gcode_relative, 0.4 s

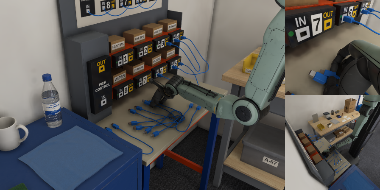R 648 -50 -2, 43 25 -87, 49 -87 0, 2, tips 24 39 127, 28 69 130, 8 52 85, -14 49 75. Base. Camera -176 830 714, 63 -61 -48, -69 -72 2

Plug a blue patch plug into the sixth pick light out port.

G91 G1 X-20.7 Y-30.8 Z29.6 A0.3 B-0.1 C-7.5 S0.0
M100 (thumb) 0.8 1.1 0.4
M100 (index) 0.5 -1.7 -0.3
M100 (middle) 0.0 0.2 -5.2
M100 (ring) 0.0 1.1 -3.7
